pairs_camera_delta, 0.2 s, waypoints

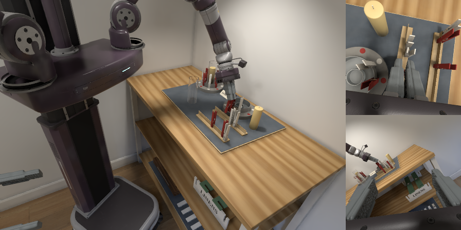R -287 173 421, 93 -13 35, 30 82 -49, 94. L 262 -80 910, 22 97 14, -89 26 -38, 7. Base. Camera 1408, 2 -82 -57

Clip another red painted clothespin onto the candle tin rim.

R: position x=+0 y=+0 z=+0 | L: position x=+11 y=-41 z=-19 rotation rx=-0.2 ry=+0.0 rz=+0.2 grip=-7 | base forward=+0 left=+0 turn_left=+0.0
